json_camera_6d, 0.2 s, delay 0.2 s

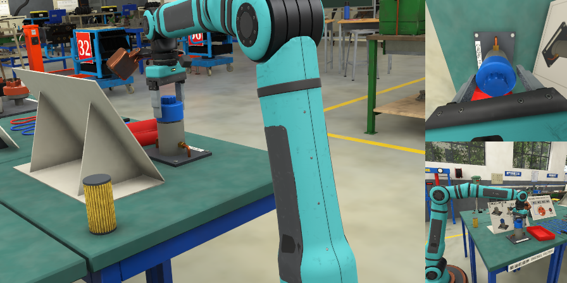R -115 -85 1380, 6 96 27, -56 26 -78, 86. Base. Camera 423, -6 -96 -28
{"arm": {"position": [-0.115, -0.085, 1.380], "rotation": [0.823, 0.105, -0.558, -0.564, 0.258, -0.784], "gripper": 0.086}, "base": [0.000, 0.000, 0.000]}

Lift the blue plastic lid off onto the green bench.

{"arm": {"position": [-0.115, -0.085, 1.379], "rotation": [-0.095, 0.282, -0.955, -0.994, 0.033, 0.108], "gripper": 0.086}, "base": [0.000, 0.000, 0.000]}
